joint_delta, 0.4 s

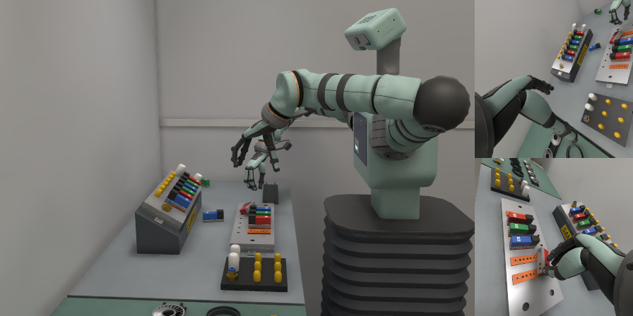R joints 63 80 -72 131 80 -47 48, 381 -167 110, -11 10 -99, 75 66 -2, 11, tips 13 28 105, 18 51 105, 3 51 106. L joints 95 112 -77 132 122 -63 32, 370 296 298, 0 0 -100, -88 48 0, 81, tips 13 10 103, 18 -89 104, 3 -90 105. Torso joints 310. Base. Camera 344 1320 549, 7 -97 -22, -100 -7 0

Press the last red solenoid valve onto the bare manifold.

R490452500338902519104513t500494500i500507500m500506500 B500500500
